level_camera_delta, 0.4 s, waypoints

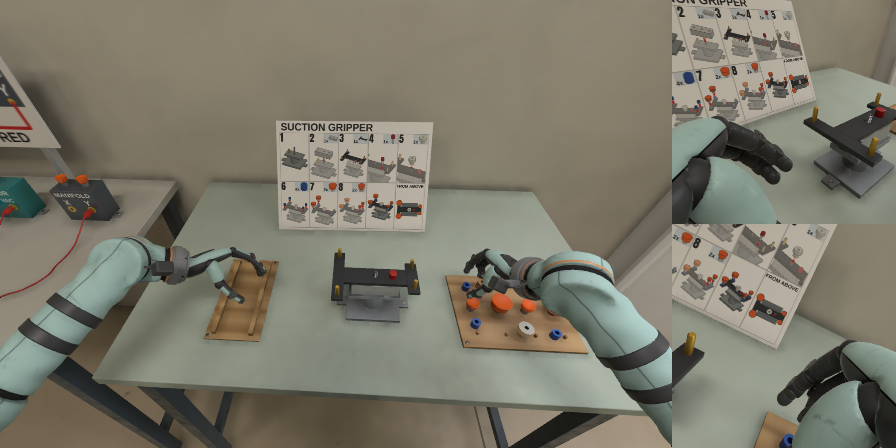R 257 488 364, -35 93 13, 17 -8 98, 27, tips 13 12 104, 13 67 105, 6 36 62. L -163 477 351, 70 65 -30, -39 0 -92, 55, tips 12 -6 105, 18 -73 106, 3 -73 106. Base. Camera 628, 0 68 73, 100 0 0

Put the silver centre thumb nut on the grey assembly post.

R608527469494464465499t500500500i500500500m500500500 L500500500t500500500i500500500m500500500 B500500500
